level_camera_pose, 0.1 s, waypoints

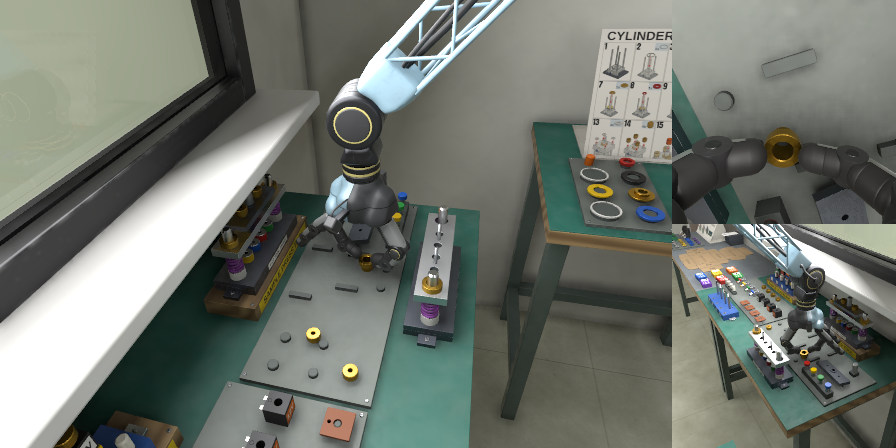R 18 536 607, 1 100 -1, -81 1 59, 22, tips 0 -24 159, 30 124 157, 0 21 161, -30 121 160. Camera 561, -4 60 80, 100 7 0
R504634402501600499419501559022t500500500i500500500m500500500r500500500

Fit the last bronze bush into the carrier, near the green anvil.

R504634402501600499419501559007t500506496i500493506m500488494r500497503
